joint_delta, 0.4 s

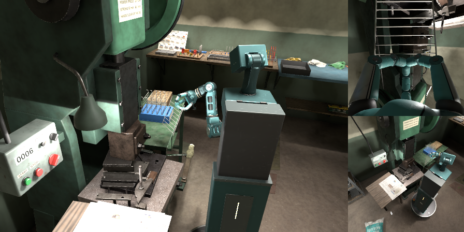R joints -19 47 108 57 -111 -104, 393 336 1088, -59 74 -31, -77 -42 48, 0, tips 0 -7 136, 7 4 137, -8 5 137. Torso joints 545. Base. Camera -967 208 1754, 88 9 -47, 11 -99 3

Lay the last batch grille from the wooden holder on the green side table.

R425494385379621439500t500505496i492495493m510494493 B500500500
